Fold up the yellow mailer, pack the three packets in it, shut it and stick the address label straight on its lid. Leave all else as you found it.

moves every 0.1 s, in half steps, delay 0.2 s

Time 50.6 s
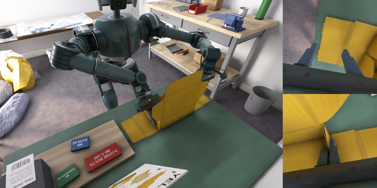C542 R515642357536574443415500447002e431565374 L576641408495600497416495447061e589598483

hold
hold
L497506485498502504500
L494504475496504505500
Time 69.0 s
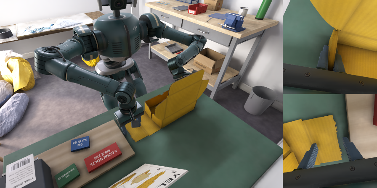C542 R487644352505600503416505446060e416569372 L559641387536576445416500445009e586600477

hold
hold
R508506504
R514504509503500498500
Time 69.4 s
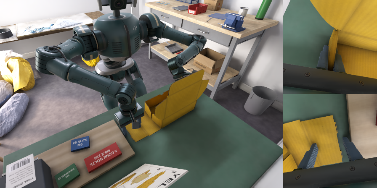C542 R487645352504600502416505446060e417568373 L559641387536576445416500445009e586600477

R518504511504500495500
R514502509
R510498507
R508492504
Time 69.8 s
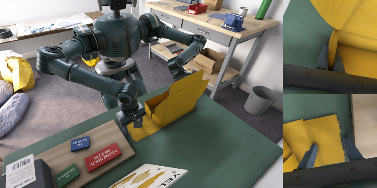C542 R489645353505600503416506446061e418568373 L559641387536576445416500445009e586600477

R507486502
R506482505
R506478505
R509474506
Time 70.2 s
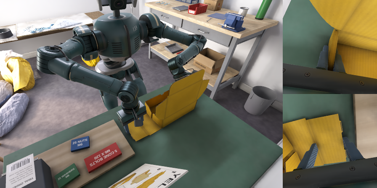C542 R490643353505600503416506446061e418568373 L559641387536576445416500445009e586600477

R513472508
R517472510
R519474513
R523474515
